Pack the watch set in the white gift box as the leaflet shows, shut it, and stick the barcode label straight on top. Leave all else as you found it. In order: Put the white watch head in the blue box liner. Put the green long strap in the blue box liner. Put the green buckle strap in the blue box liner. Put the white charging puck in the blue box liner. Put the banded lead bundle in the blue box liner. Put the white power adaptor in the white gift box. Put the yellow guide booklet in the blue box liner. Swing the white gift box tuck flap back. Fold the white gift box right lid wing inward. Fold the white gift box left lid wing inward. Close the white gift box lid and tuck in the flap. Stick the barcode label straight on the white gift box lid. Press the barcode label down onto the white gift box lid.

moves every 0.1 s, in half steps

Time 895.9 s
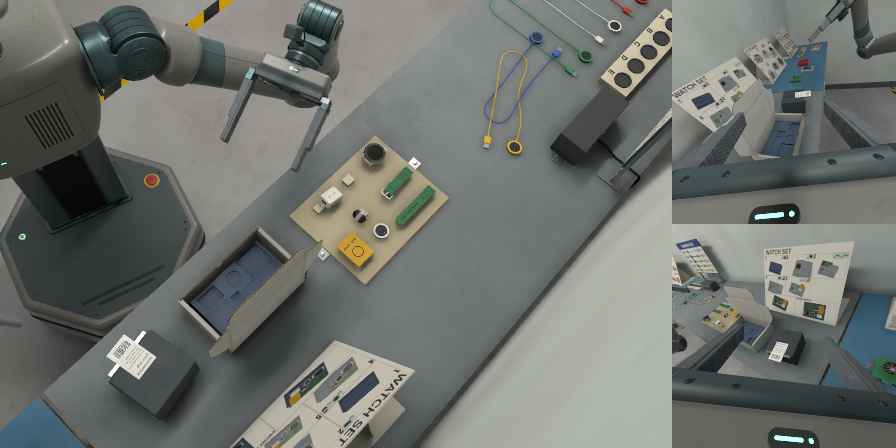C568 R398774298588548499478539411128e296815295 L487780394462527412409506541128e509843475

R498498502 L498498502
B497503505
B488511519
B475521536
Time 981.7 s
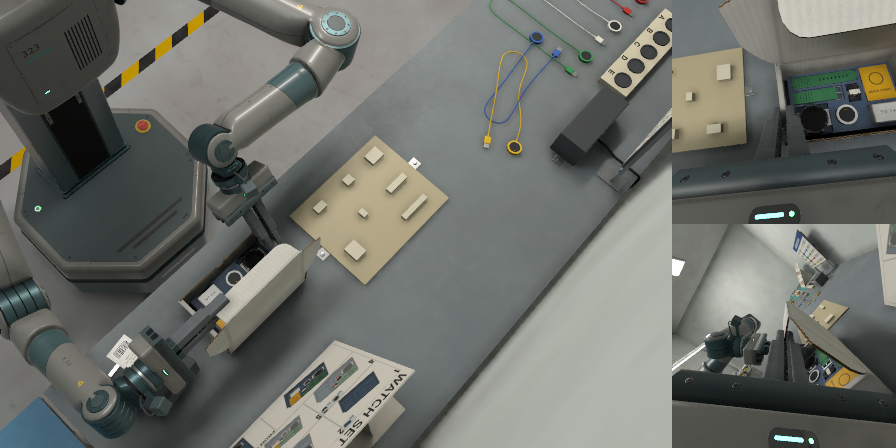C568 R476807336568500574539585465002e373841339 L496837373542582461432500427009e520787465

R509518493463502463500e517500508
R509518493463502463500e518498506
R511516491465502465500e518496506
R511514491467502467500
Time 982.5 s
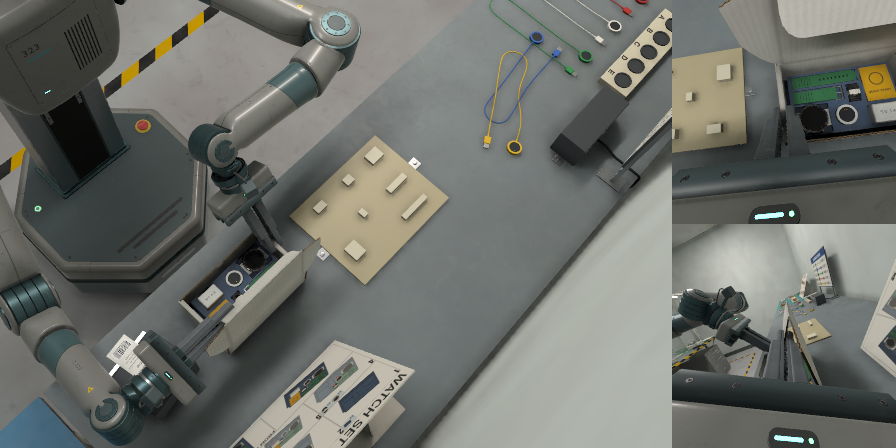C568 R478810333568500574563551442002e377841341 L496837372542582461432500427009e520787465

R502504500496502496500
R500504500
hold
hold
R500498502500500500500
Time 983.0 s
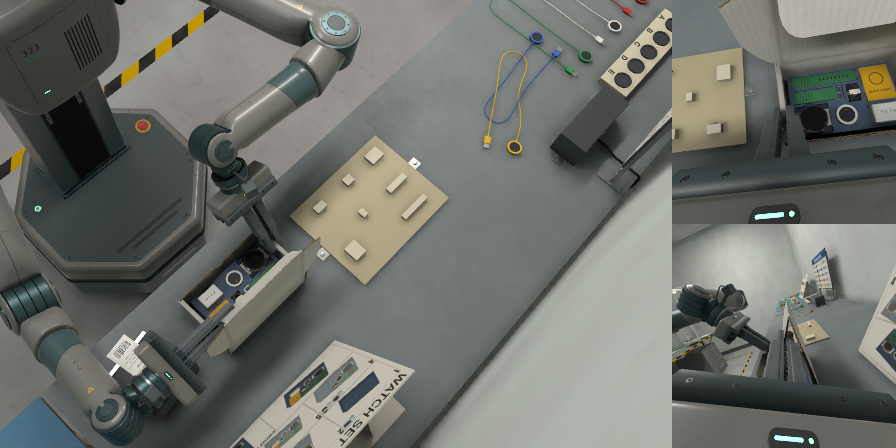C568 R478810333568500574565547440002e377841341 L496837372542582461432500427009e520787465

hold
hold
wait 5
R500498502500500500510 L500498502500500500521
R500498502500500500508
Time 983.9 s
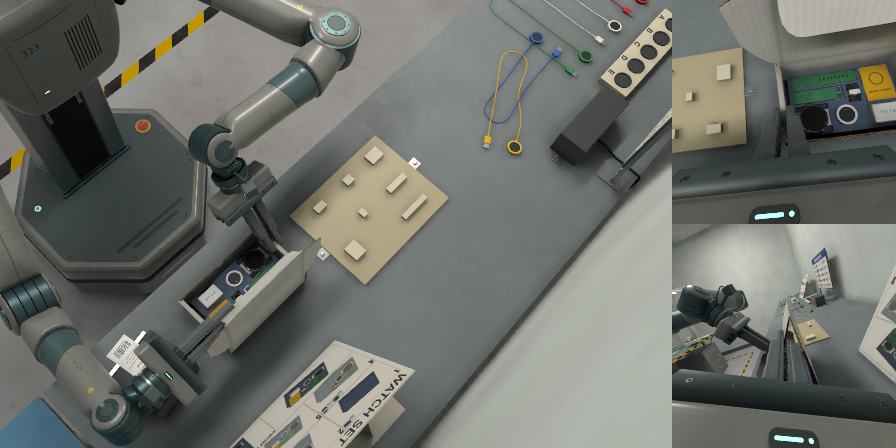C568 R479810333568500574565548441012e377841341 L496837373542582461432500427023e520787465

hold
hold
hold
R493500493 L500488502
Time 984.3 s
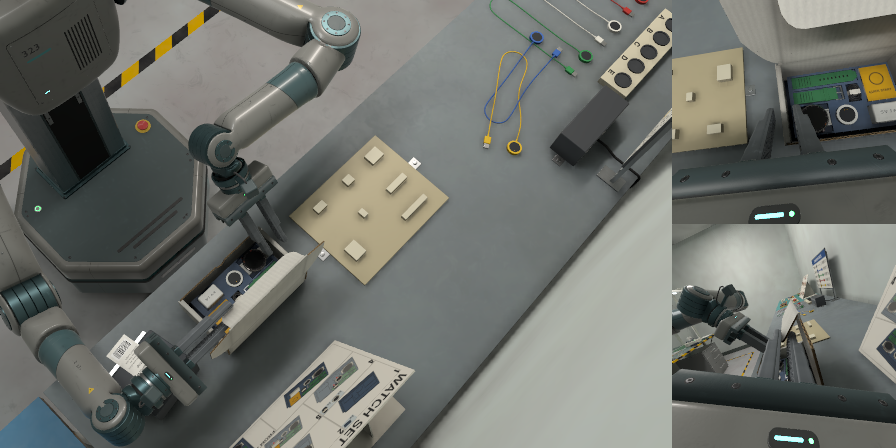C568 R479810333568499574565548441010e377841341 L496837373542582461432500427030e520787465

R482504480498502500500 L500470502
R467506465 L500452502500502500500
R454506454 L500442504502504500500
R446504447502500502500 L509440507500512500500
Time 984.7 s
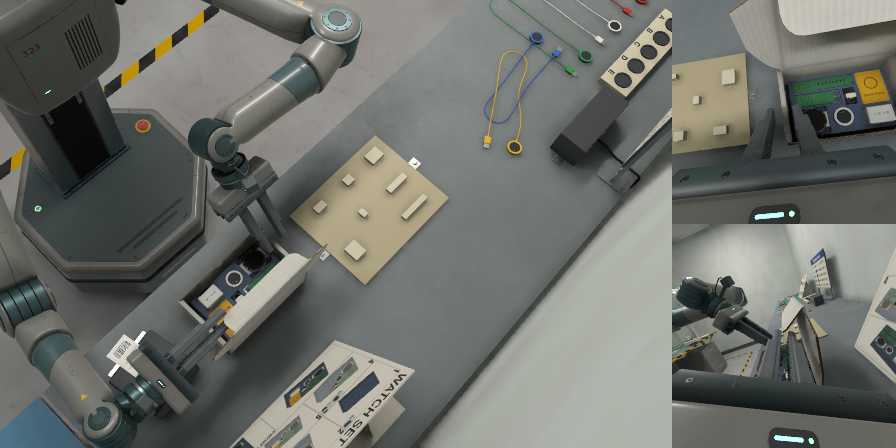C568 R476811330568500573565547440010e375840339 L496832373542582461432500427030e520784465

R443500445504500504500 L521444514496526498500
R441498445507500511500 L532450521494538497500
R435492444511500517500 L538456527492546497500
R440492449504498520500 L538462527492548497500
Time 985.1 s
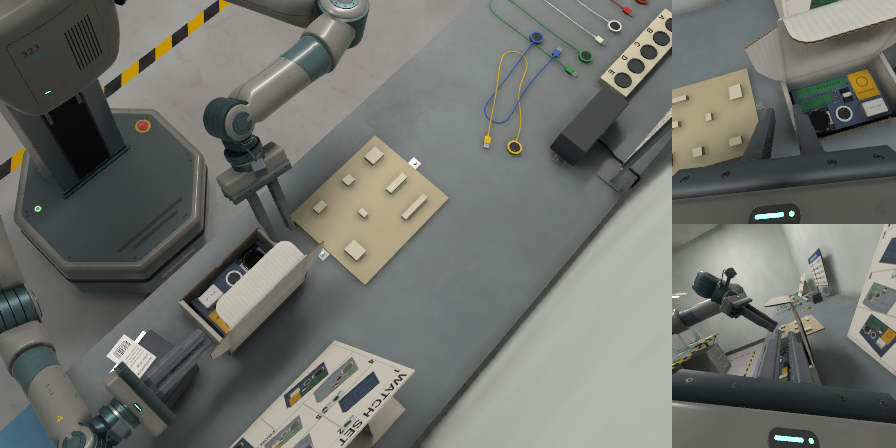C568 R465812319568500573562553442010e369836334 L500823375535581452420500440030e524780476

R449494457490496519500 L538466527490548497500
R469496469477492514500 L538468525490550497500e523500608
R484498481467490509500e501430464 L536470523492550497500
R495500490461490507500e505432468 L536470519492550497500
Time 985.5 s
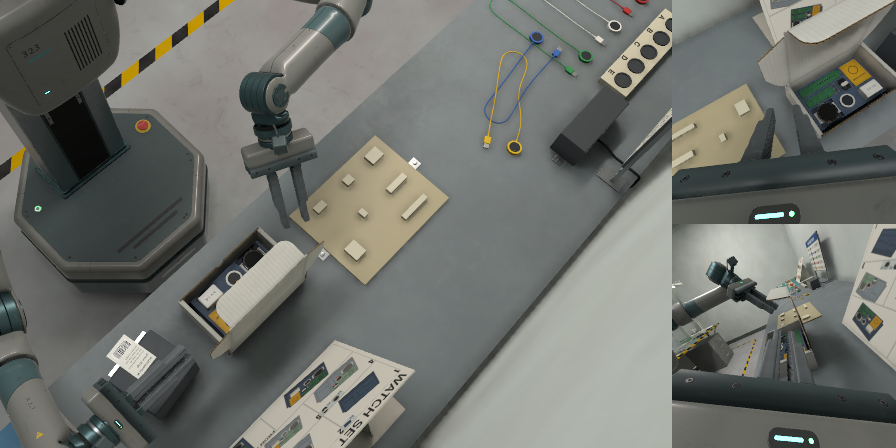C568 R459811313565512575559553439010e367827328 L506818379522578441407499464030e528780494

R501500494459490505500e504436472 L533474513492550497500
R503500494460490503500e500436474 L530478507492550497500
R505502494460490503500 L528482502492550497500
R505502494460490503500 L526484496494550499500
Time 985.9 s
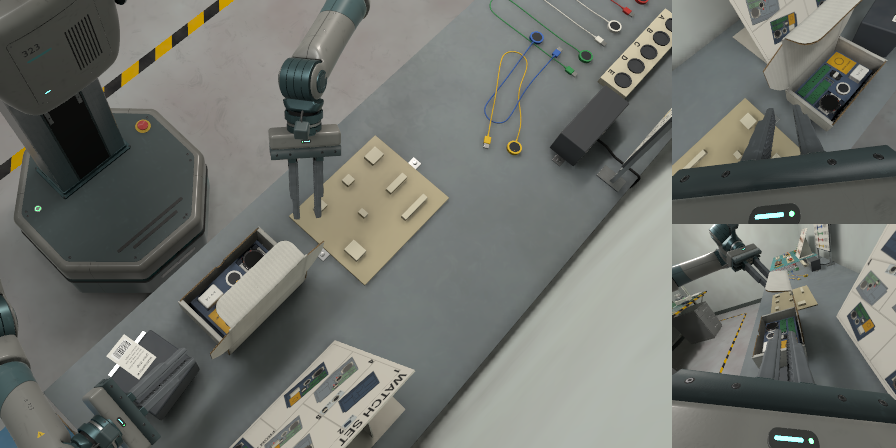C568 R460812311561530574562540433010e367818324 L511814380505575434400500492030e529780505

R505502494460490503500 L525486492494550499500
R505500494460490503500 L521490486494550499500
R505500494460490501500e503452484 L521492484494550499500
R505500494460490501500 L520494482494550499500
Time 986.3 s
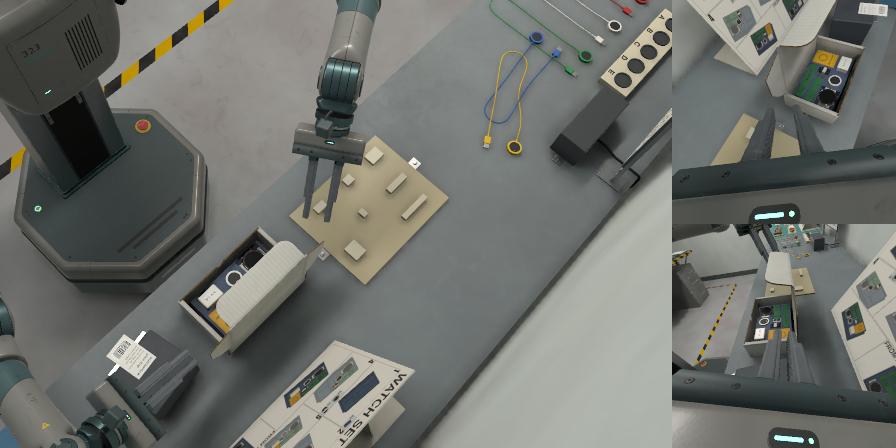C568 R461812310556547568566525429010e368811322 L516813378487573433402500519030e529783506

R505500492460490501500 L520494480496550500500
R505500492462490503500 L518494479496550500500
R505498492462490503500 L518496479496550500500
R505498494466492501500 L518496481496548500500
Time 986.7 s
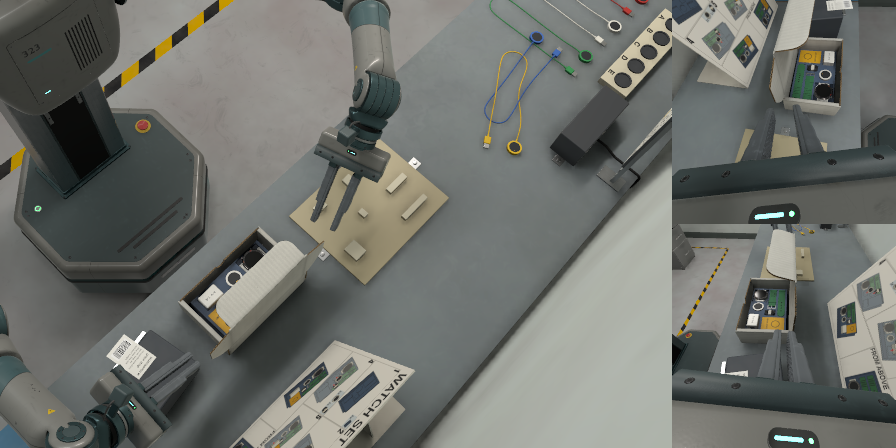C568 R462813309553559561570511429010e367805320 L519812376471572437410500543030e528785498

R503498494470492501500 L517496483496546498500
R502498496478494500500 L513496487496538498500
R500498498484496501500 L509496491496528498500
R500498500 L506496495498518500500
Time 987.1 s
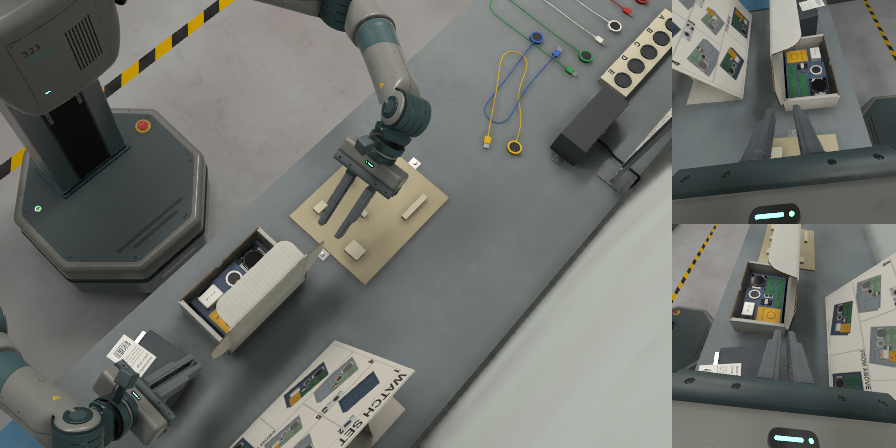C568 R463813308550569552573500431010e368802320 L522812372455571446424502565030e527786488

R500498500494500499500
hold
R498498502498500500500 L500498502500502498500
hold
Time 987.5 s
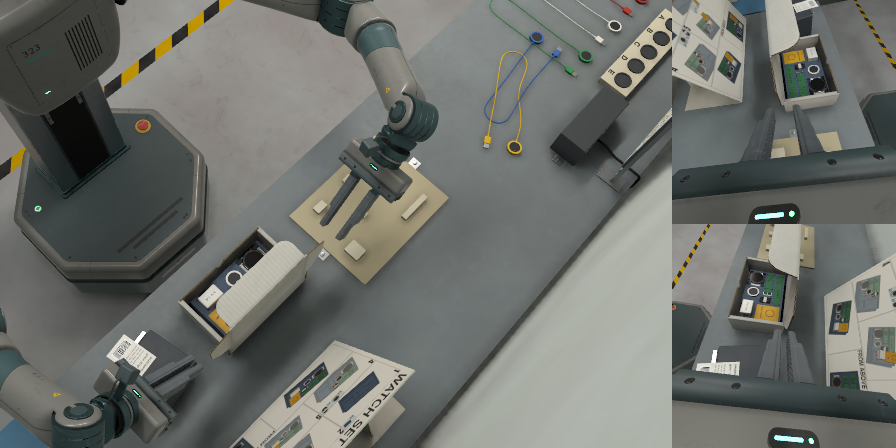C568 R463813307550571550573498431010e367802320 L523812372453571447427502568030e526786485

hold
L498500502500500500500
hold
hold
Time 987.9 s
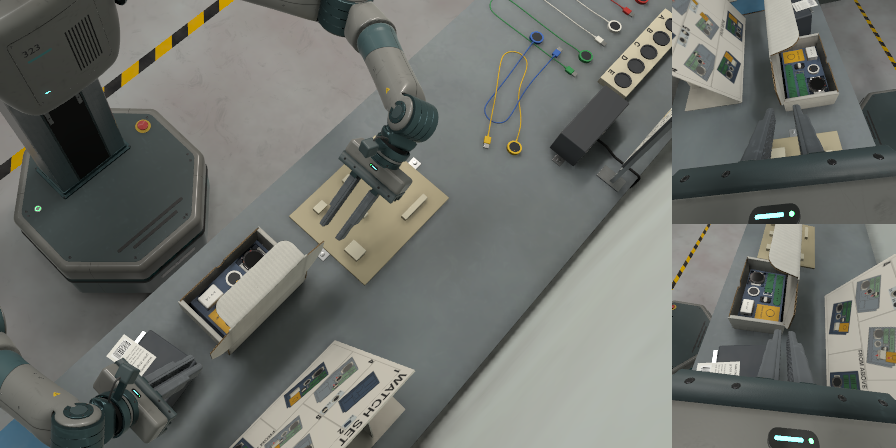C568 R463813307550571550573498431010e367802320 L523812372453571448427502568030e526786485

L500498502
L498498500
R498498502
hold
L498498502
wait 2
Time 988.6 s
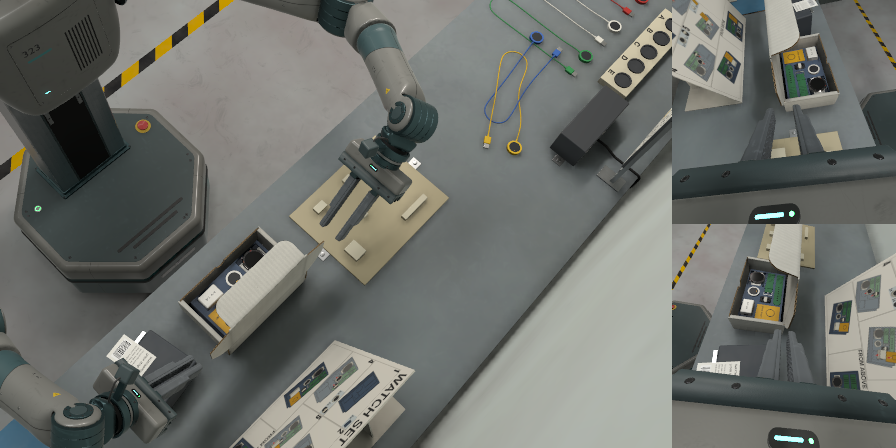C568 R462813307550571550573498431010e367802319 L523812372453571448427502568030e526786485

R510496503504498504520 L493500491502500504500
R521496508507496509500e544464506 L486504479505498506500
R531500517507496509500e544462506 L477508468505498506500
R534504527e532476505 L473508466505498506500
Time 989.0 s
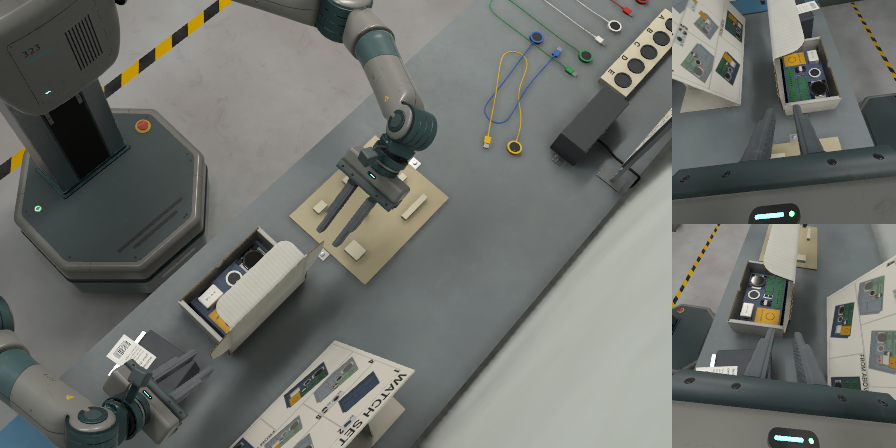C568 R466813309546571554574503433030e372798320 L521813368451571449427498568030e525786481

R531506533502500502500 L471506469
R529504537 L470504473
R523504532 L476502478
R518504524 L483502484
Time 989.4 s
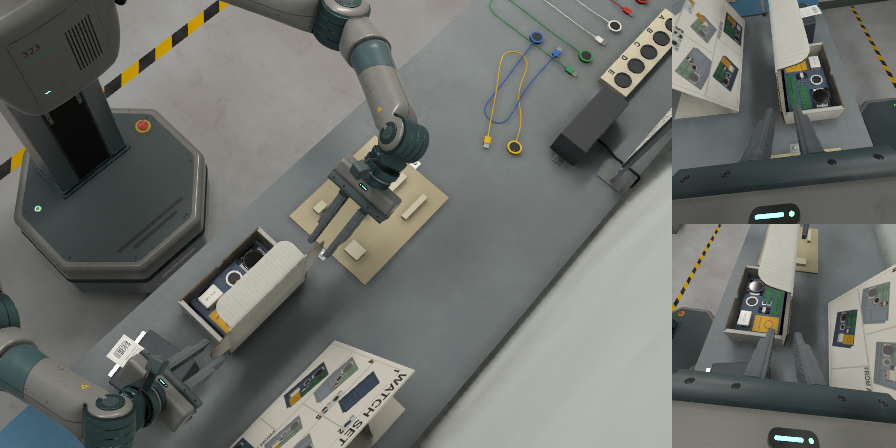C568 R470814313545571554574504433030e374798321 L517814364450570449426496568030e524786477

R511502515 L489500491
R507500511 L492500495
hold
hold
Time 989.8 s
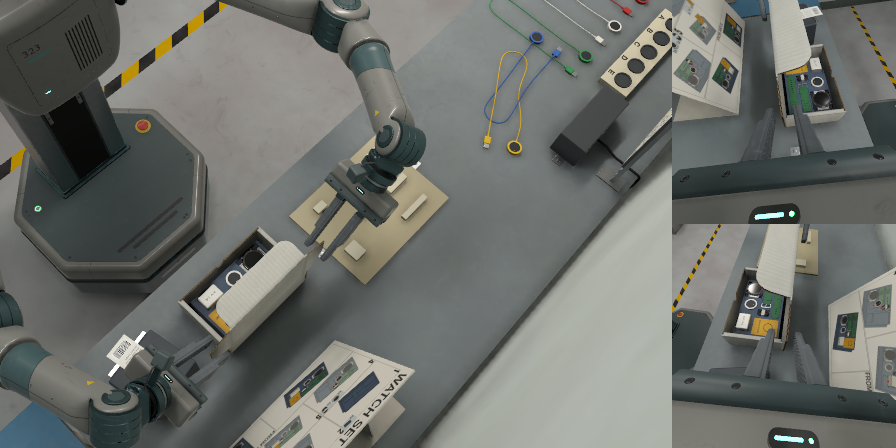C568 R472814315546571554574504433030e375799321 L515814362450570449426496568030e524787476

hold
hold
R498498502500500500470 L498498502500500500470
hold
hold
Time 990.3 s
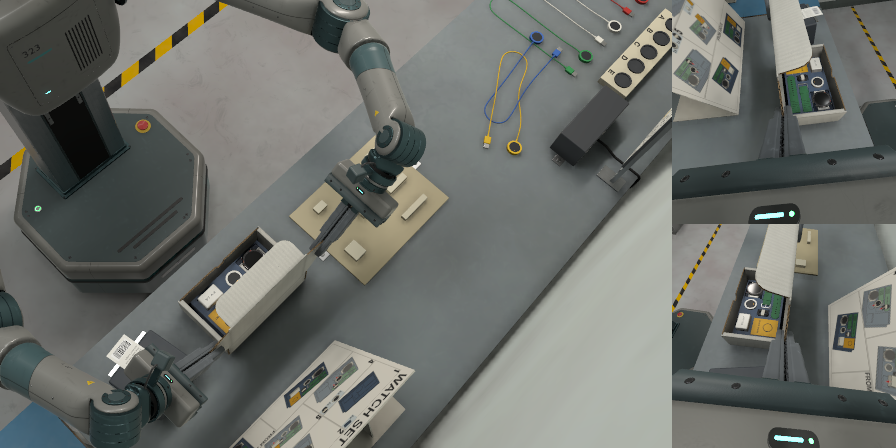C568 R472815315546571554574504433002e375799321 L515815362450570449426496567002e524787476

hold
R498498504500506500500 L498498504500496498500
R495498506500516500500 L494498505500486498500
R493498509498528500500 L491498507500472498500
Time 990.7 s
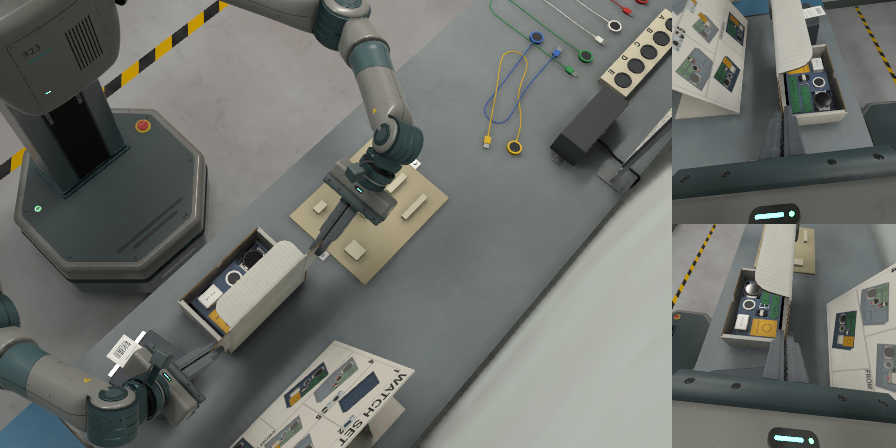C568 R472815315547571552572503431002e373800321 L515815362452571448425497566002e524787477

R491498511498540500500 L489498509500460498500
R491496513500546502500 L487498509500454498500
R491496513500550502500 L487498509502452500500
R493498513500550502500 L487498507502450500500
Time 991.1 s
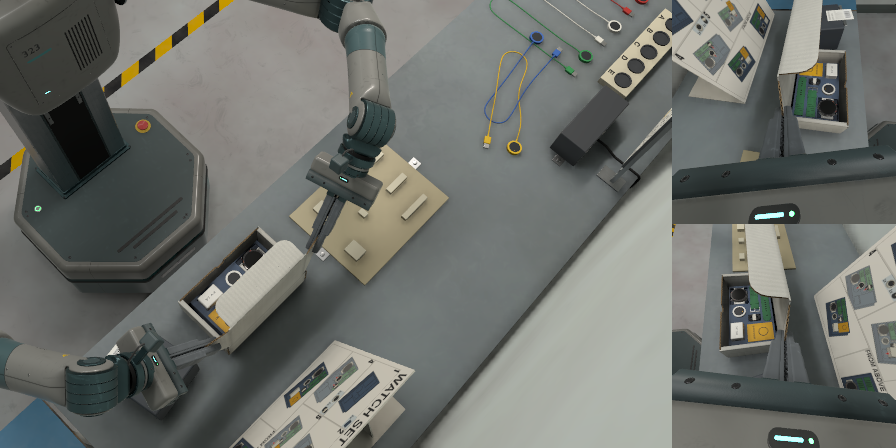C568 R471814317560571537550503414002e362806319 L513814364468571437410498543002e527786487

R493498515500550502500 L485498507502450500500
R493498515500550502500 L486498505502450500500
R495496516500550502500e470518501 L486498505502450500500e503468516
R497498516500550502500 L486498505502450500500e502468502
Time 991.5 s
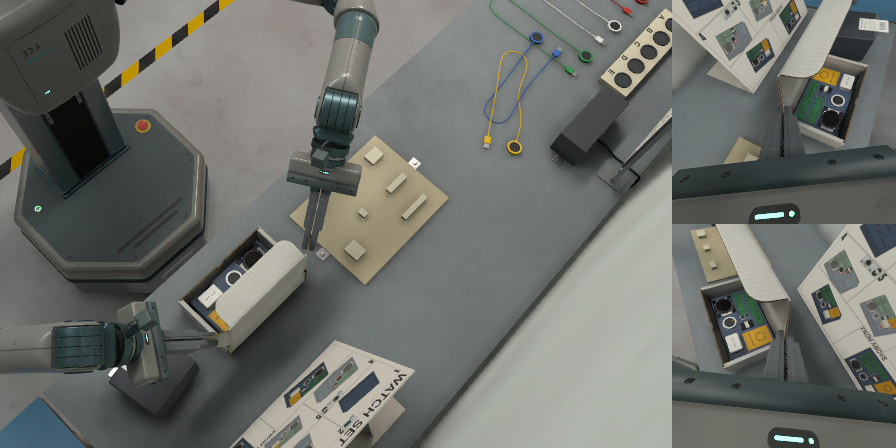C568 R470814319567572518524502403002e353809318 L511814364488571431401498516002e528783493

R497498516500550502500 L486498503502448500500
R499498516500550502500 L486498503502448500500
R499498516500550502500 L486498501502450500500
R499498514500550502500 L486498501502450500500
